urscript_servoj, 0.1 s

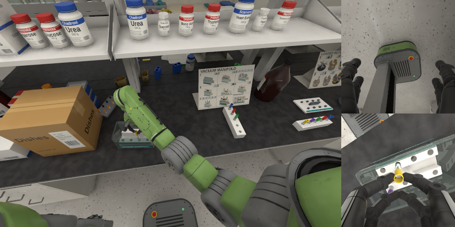R joints -36 20 52 36 129 136 102, 514 118 1057, 1 1 -100, 45 89 1, 9, tips 18 -11 146, 18 14 146, -18 6 146, -18 -5 146. L joints 84 5 -7 68 147 100 -129, 98 436 694, -7 -28 -96, 97 -26 0, 126, tips 18 74 147, 18 -74 147, -18 -74 147, -18 74 147. Torso joints 841. Base. Head -8 51. Camera 108 -8 1681, 62 -9 -78, -14 -99 0
servoj([-0.6278, 0.3525, 0.9025, 0.6248, 2.2515, 2.3770, 1.7764]) # right
rq_move(236) # right
set_thumb([0.018, -0.011, 0.146]) # right
set_index([0.018, 0.014, 0.146]) # right
set_middle([-0.018, 0.006, 0.146]) # right
set_ring([-0.018, -0.005, 0.146]) # right
servoj([1.4584, 0.0845, -0.1137, 1.1882, 2.5630, 1.7475, -2.2479]) # left
rq_move(0) # left
set_thumb([0.018, 0.074, 0.147]) # left
set_index([0.018, -0.074, 0.147]) # left
set_middle([-0.018, -0.074, 0.147]) # left
set_ring([-0.018, 0.074, 0.147]) # left
set_torso([0.841])
set_base([0.000, 0.000, 0.0000])
set_head([-0.1407, 0.8983])

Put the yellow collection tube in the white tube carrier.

servoj([-0.6260, 0.3446, 0.8727, 0.6468, 2.2753, 2.3433, 1.7986]) # right
rq_move(255) # right
set_thumb([0.018, 0.000, 0.141]) # right
set_index([0.018, -0.003, 0.139]) # right
set_middle([-0.018, -0.009, 0.138]) # right
set_ring([-0.018, 0.012, 0.138]) # right
